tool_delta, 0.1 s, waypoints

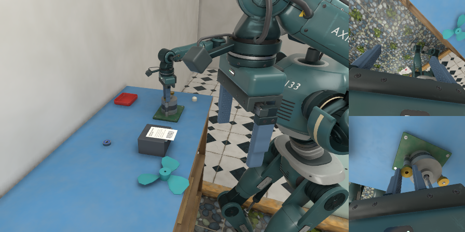R -31 522 1101, 0 100 0, -34 0 94, 24. L 104 220 329, 0 100 0, -19 0 98, 110. Base. Camera 635, 1 49 87, 100 -1 0

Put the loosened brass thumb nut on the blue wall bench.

R500500492500500500497 L501500499500499500500 B500500500
